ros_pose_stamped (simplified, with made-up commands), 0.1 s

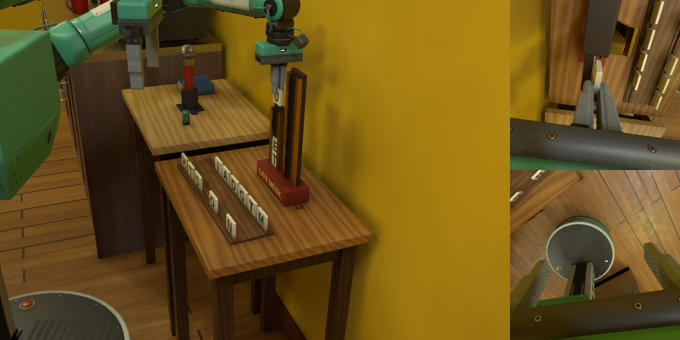R 456 -209 447, 0 0 -100, 0 -100 0, 110. L 683 239 266, 0 0 -100, -92 -40 0, 5. Base. Camera 671 -1078 725, -3 88 -47, 100 4 2
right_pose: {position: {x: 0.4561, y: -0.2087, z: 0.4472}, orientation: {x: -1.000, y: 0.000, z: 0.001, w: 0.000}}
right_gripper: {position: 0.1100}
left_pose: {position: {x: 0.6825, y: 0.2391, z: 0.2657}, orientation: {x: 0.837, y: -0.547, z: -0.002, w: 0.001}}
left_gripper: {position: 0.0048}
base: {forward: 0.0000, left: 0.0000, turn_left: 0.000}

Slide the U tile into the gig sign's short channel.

right_pose: {position: {x: 0.4561, y: -0.2088, z: 0.4472}, orientation: {x: -1.000, y: 0.000, z: 0.001, w: 0.000}}
left_pose: {position: {x: 0.6815, y: 0.2395, z: 0.2618}, orientation: {x: 0.838, y: -0.546, z: -0.002, w: 0.000}}
left_gripper: {position: 0.0000}
